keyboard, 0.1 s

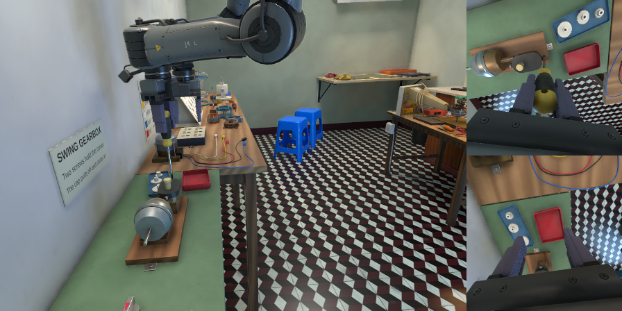R -157 202 907, -1 100 0, 99 1 10, 62. L -186 179 722, 1 100 0, 34 0 94, 30. Base. Camera 409, -2 35 94, 100 4 0

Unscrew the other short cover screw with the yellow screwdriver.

L> f3 e1 x30
